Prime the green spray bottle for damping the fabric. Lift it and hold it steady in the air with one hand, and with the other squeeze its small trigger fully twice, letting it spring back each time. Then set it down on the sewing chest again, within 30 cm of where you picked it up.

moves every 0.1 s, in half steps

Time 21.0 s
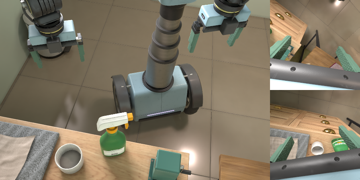C556 R455643370501600500597499524110e420589436 L561627374500600501597500524110e624584413

hold
R501502498
R503504497497500501500
R509510493490500498500
R520518486483500495500
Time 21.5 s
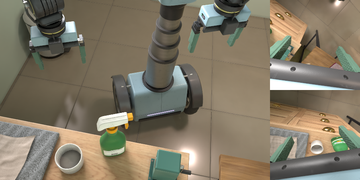C556 R457645369501600495597500524110e419590436 L562627374500600501597500524110e624584413

R530528478476502495500
R538534470470502495500
R544538466466502493500
R545538466465502491500
R545538466463500490500
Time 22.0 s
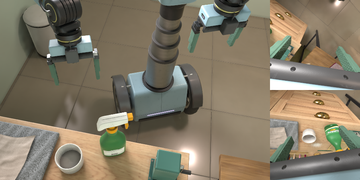C556 R466654361507595470598500522110e418596438 L561627374500600501597500524110e624584413

R544536466462500492500
R545538466462502492500
R545538468464502492500
R543534467464502492500
R543534467464502492500
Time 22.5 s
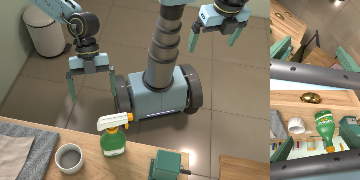C556 R480665352513576437598500521110e417606435 L561627374500600501597500524110e624584413

R539530472468500494500
R532524478474500494500
R521514485480500496500
R510508491488500497500
hold
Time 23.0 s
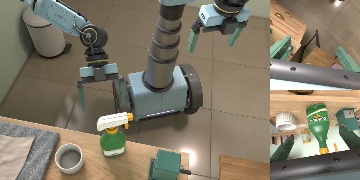C556 R487670348516563424598500521110e419619433 L561627374500600501597500524110e624584413

hold
R500502500
R505504498500502500500
R509506493
R516516481500502500500
R522528466502502501500
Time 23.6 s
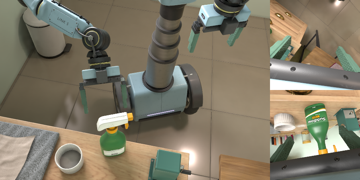C556 R488671346516563424598500520110e421626431 L561627374500600501597500524110e624584413

R522540450502502501500
R517548440
R514550437
R511548438502500501500
R509542445
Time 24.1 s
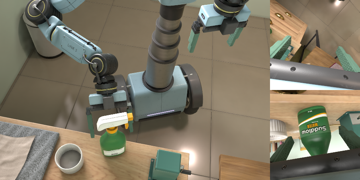C556 R493684330515564425598500519110e432645423 L561627374500600501597500524110e624584413

R508532458500500500466
R503520475
R501510487
hold
R501502498
hold
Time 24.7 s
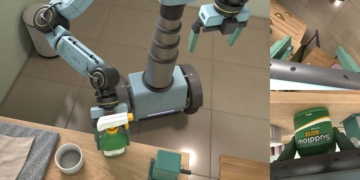C556 R495689323515564425598500519080e437650420 L561627374500600501597500524110e624584413

R501502498500500500494
R501500498 L500500500500500500473
R501494498 L500500500502498501500
R501484498 L501500498504496501500
R500456500 L499500497509492504500
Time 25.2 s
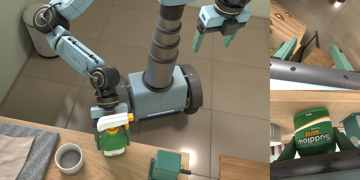C556 R495688323514565425598500519080e437649420 L561627374499600503597500526083e624584412

R501430503 L498500499515486506500
R508412507500494500500 L499500497519480507500
R518406514500488500500 L500500496522476509500
R532404521498478499500 L498500495525474512500
R546412531498470499500 L497500497525476512500
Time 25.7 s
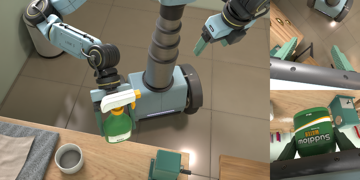C556 R500664327524564427595500531080e433640417 L561627373488597522589500545083e621588411

R553426536500466500500 L497500497525476514500
R556446539500464500500 L496498494522474515500
R557470540500462500500 L497498492522474515500
R559486540500460500500 L496498494522474515500
R559496540498460499500e499494497 L494498493521474517500
